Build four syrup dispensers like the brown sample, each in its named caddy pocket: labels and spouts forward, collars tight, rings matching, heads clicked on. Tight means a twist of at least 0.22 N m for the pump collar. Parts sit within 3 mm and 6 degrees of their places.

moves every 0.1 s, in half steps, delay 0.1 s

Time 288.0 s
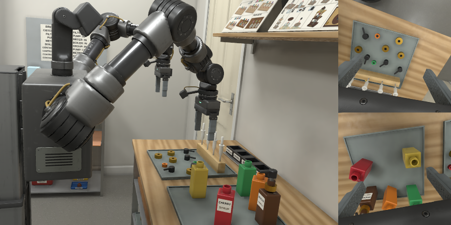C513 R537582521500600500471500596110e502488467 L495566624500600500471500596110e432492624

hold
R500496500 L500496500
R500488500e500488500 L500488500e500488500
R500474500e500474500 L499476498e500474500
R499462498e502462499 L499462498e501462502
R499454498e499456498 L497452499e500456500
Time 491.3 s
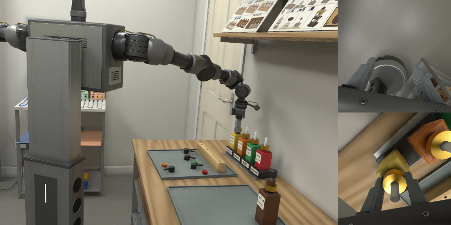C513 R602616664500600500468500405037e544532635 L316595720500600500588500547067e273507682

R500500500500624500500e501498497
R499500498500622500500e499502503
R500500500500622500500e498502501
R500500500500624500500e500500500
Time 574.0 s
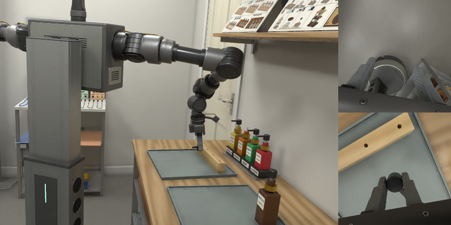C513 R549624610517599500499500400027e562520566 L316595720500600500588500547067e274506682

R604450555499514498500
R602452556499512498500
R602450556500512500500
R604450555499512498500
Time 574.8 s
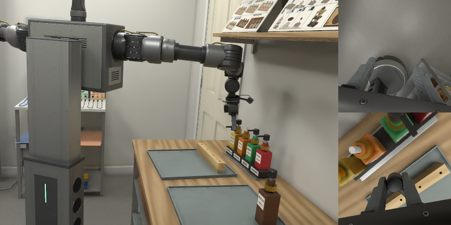C513 R589604632516599497481500402027e563515579 L316595720500600500588500547067e274506682

R584460547499510498500
R563470535499508496500
R536484517
hold
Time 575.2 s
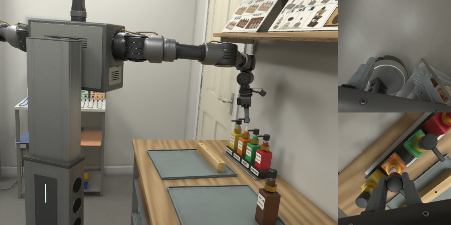C513 R608595642516599495473500404027e562514597 L316595720500600500588500547067e274506682

hold
R501500497502500499500
hold
hold
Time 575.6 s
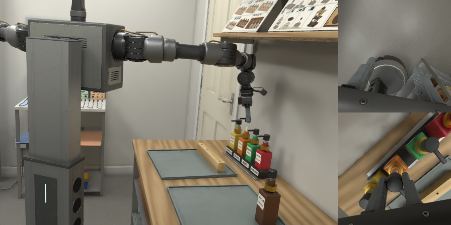C513 R608595642517598496473500404027e562514598 L316595720500600500588500547067e274506682

hold
hold
R500518500
R500536500500498500500
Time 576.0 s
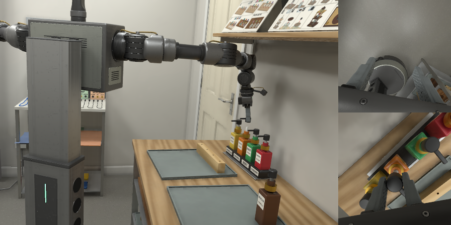C513 R608595642517598496473501404027e562514598 L316595720500600500588500547067e274506682

R502540499
R502530499
R500522500500500500500
R498518501
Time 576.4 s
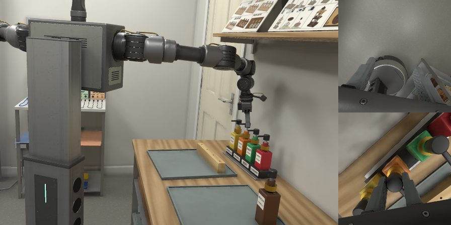C513 R609603642517598496474500403027e561517599 L316595720500600500588500547067e274506682

R498516501
R500518500
hold
hold
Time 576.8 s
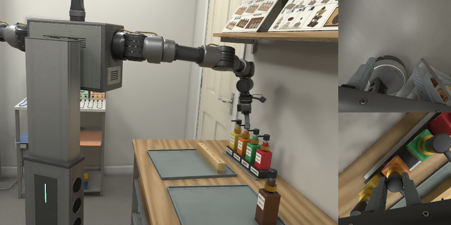C513 R608604642518598496474501403027e561518600 L315595720500600500588500547067e274506682

R503508501
R502500499
R502492499
R500484500
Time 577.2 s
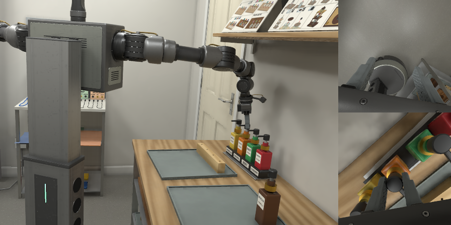C513 R609604642517598496474500403027e561518600 L316595720500600500588500547067e274506682

hold
R498492501
hold
hold
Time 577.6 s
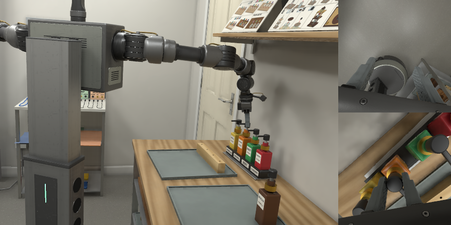C513 R608602642517598496474500403027e561517600 L316595720500600500588500547067e274506682

R500508500
R500516500500500500517
R500512500
hold
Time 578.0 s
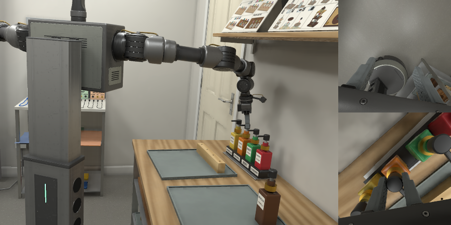C513 R609604642517598495474500403033e561518600 L316595720500600500588500547067e274506682

hold
hold
hold
R494472500499496496500
R482444504499490490540
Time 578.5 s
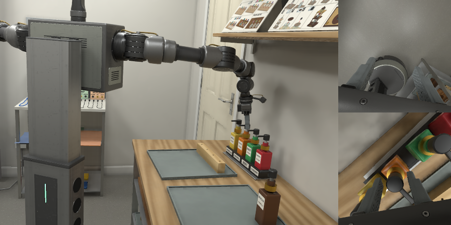C513 R609604642517598496474500403044e561518600 L316595720500600500588500547067e274506682

R465430510497480480540
R448432516494470470540e507464453 Le499500498
R440432521496464463537e504458463
R436434522498462463500e501456472 Le500504500
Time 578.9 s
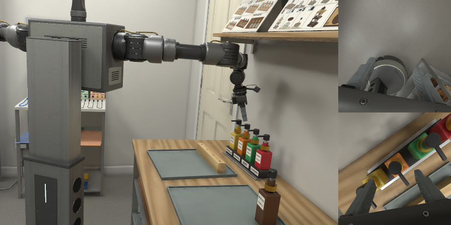C513 R602592644531595497487501401077e563512591 L316595720500600500588500547067e274506682

R436436524500462462500e499458484
R438438523502464463500e497460497
R446444521502468470500e496460506
R459458516503476478500e495464510
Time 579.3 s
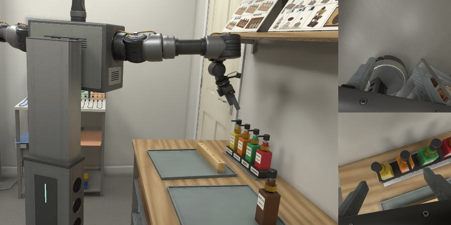C513 R589578649555583509515501401100e563503587 L316595720500600500588500547067e273507682

R477478508502486489500e496474506
Re498488501
hold
R502502499
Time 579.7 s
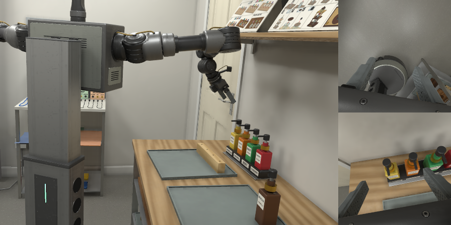C513 R583572651562576517526500403100e562498588 L316595720500600500588500547067e273507682

hold
hold
hold
hold
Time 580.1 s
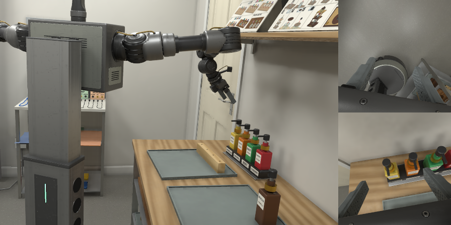C513 R583572651562577517526500403100e562498588 L316595720500600500588500547067e273507682

hold
hold
hold
hold
